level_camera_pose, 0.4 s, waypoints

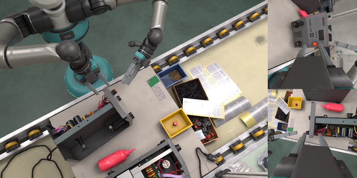R -127 830 307, 34 92 -21, -81 17 -57, 44. L -33 914 369, -55 41 -73, -36 -90 -24, 44. Camera 1179, 0 94 34, 100 0 0
R468708327534592479419517443044 L492728342445541427464410476044

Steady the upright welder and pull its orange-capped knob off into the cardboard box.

R469708327535591479420518443044 L487731338446520418482402488044
